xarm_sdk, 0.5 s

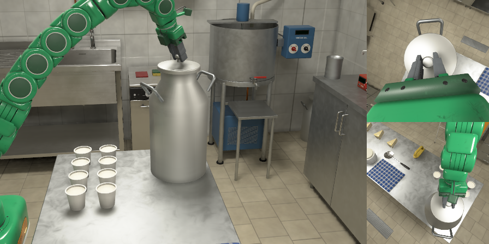R 736 263 456, 36 27 -89, 57 -82 -2, 27. Camera 538 -1183 813, 13 91 -39, 99 -14 1
arm.set_servo_cartesian([736.1, 262.7, 456.3, -178.6, -26.8, 34.3])
arm.set_gripper_position(246)

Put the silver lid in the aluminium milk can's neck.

arm.set_servo_cartesian([736.4, 262.9, 454.9, -178.6, -26.8, 34.3])
arm.set_gripper_position(403)
